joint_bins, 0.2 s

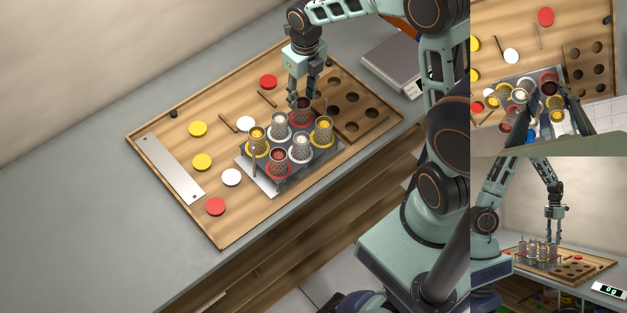R joints 18 23 18 110 -9 49 6, 477 -23 151, -1 0 -100, -1 -100 0, 46. Torso joints 403. Base. Camera -191 656 1286, 46 -32 -83, -62 -78 -5

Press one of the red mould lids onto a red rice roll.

124 123 130 127 130 134 132 121 128 128 128 128
